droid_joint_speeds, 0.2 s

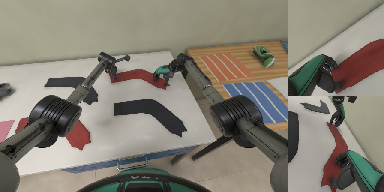R joints 53 8 -27 42 53 -61 -51, 633 -101 818, -1 -1 -100, 58 82 -1, 46, tips 15 16 124, 21 77 125, 4 78 125, -12 78 122, -27 80 109. L joints 52 7 -28 43 3 -57 39, 689 193 823, 0 -1 -100, -95 -31 0, 46, tips 15 -17 125, 21 -77 125, 4 -78 125, -12 -78 122, -27 -80 109. Torso joints 311. Base. Head 0 49. Camera 104 0 1359, 61 0 -79, 0 -100 0

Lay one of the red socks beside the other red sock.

[0.01, -0.01, 0.00, -0.05, 0.01, 0.02, -0.03, 0.52, 0.000, 0.000, 0.000, 0.000, 0.000, 0.000, 0.000, 0.000, 0.000, 0.000, 0.000, 0.000, 0.000, 0.000, 0.000, 0.00, -0.01, 0.00, -0.02, 0.00, 0.02, 0.00, 0.53, 0.000, 0.000, 0.000, 0.000, 0.000, 0.000, 0.000, 0.000, 0.000, 0.000, 0.000, 0.000, 0.000, 0.000, 0.000, 0.000, 0.000, 0.000, 0.00, 0.00, 0.00]
